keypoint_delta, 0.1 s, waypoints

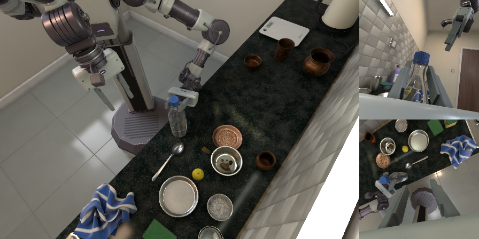R -203 469 338, 22 95 -22, -78 4 -63, 52. L -69 583 386, -28 -54 -79, -94 0 33, 36. Camera 791, -7 86 50, 100 8 0

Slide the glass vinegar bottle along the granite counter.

R500500499 L500498501461510508536510482
